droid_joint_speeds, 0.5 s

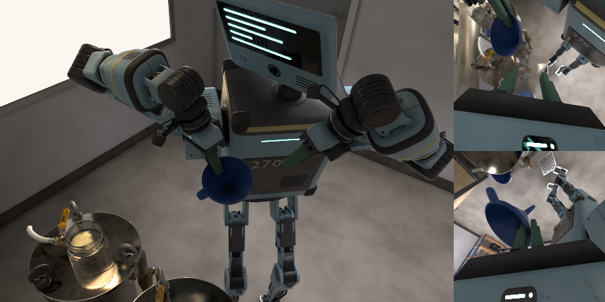R joints 15 127 38 119 -30 80 109, 308 -234 300, 6 33 -94, -89 -41 -20, 8. L joints 124 3 -54 73 -60 103 -62, 375 -73 360, -29 -47 -84, -54 80 -26, 45. Torso joints 471. Camera 952 -318 854, -78 13 -61, 14 99 3

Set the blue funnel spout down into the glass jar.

[0.53, -0.42, -0.32, -0.07, -0.53, 0.45, 0.29, 0.95, 0.13, 0.16, -0.18, -0.12, 0.19, 0.03, -0.21, 0.59, 0.002]
